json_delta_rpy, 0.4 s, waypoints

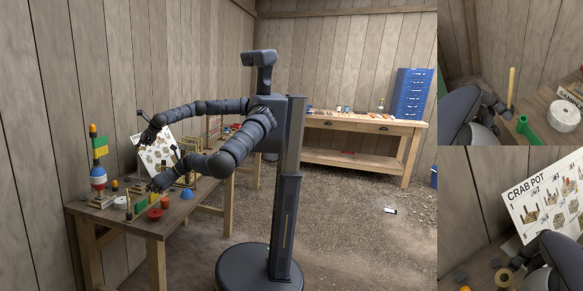R 694 27 1014, 55 23 -80, 23 -97 -12, 8, tips 16 30 124, 17 61 126, 6 45 63, -10 43 56, -22 42 51. L 537 254 894, 53 -36 -77, -57 -82 0, 34, tips 15 -13 125, 16 -81 126, 6 -43 74, -10 -40 66, -21 -39 59. Base. Camera 168 1302 1428, 7 -95 -29, -100 -8 2

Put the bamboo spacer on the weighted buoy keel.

{"right": {"position": {"x": 0.4, "y": -0.5, "z": -7.1}, "rotation": {"roll": 0.0, "pitch": 0.0, "yaw": 0.1}, "grip": 0.00, "thumb": {"thumb_x": 2.2, "thumb_y": 20.6, "thumb_z": -7.0}, "index": {"index_x": 2.4, "index_y": -20.1, "index_z": -8.1}, "middle": {"middle_x": 0.0, "middle_y": -0.4, "middle_z": 0.4}, "ring": {"ring_x": -0.3, "ring_y": -0.5, "ring_z": 0.1}, "little": {"little_x": 0.4, "little_y": 0.0, "little_z": 0.0}}, "left": {"position": {"x": -0.1, "y": -0.4, "z": 0.1}, "thumb": {"thumb_x": -0.1, "thumb_y": -0.1, "thumb_z": 0.0}, "middle": {"middle_x": 0.0, "middle_y": 0.0, "middle_z": 0.1}, "ring": {"ring_x": 0.0, "ring_y": 0.1, "ring_z": -0.6}, "little": {"little_x": 0.3, "little_y": 0.8, "little_z": -0.6}}}
